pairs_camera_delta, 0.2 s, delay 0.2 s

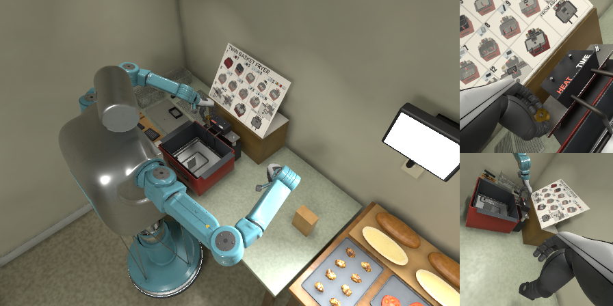R 161 121 1186, 0 62 79, -2 -79 62, 58, tips 15 10 124, 21 84 125, 4 83 125. L -114 -196 1621, 1 62 78, -84 43 -33, 26, tips 17 -25 124, 23 -65 125, 4 -67 125. Base. Camera 2139, -1 -62 -78

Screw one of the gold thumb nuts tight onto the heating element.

R: position x=+0 y=+0 z=+0 grip=+1 thumb thumb_x=+0 thumb_y=+0 thumb_z=+0 index index_x=+0 index_y=+0 index_z=+0 middle middle_x=+0 middle_y=+0 middle_z=+0 | L: position x=-2 y=+1 z=-1 rotation rx=-0.4 ry=-22.1 rz=-28.1 grip=-2 thumb thumb_x=+0 thumb_y=-1 thumb_z=+0 index index_x=+0 index_y=-1 index_z=+0 middle middle_x=+0 middle_y=+1 middle_z=+0 | base forward=+0 left=+0 turn_left=+0.0
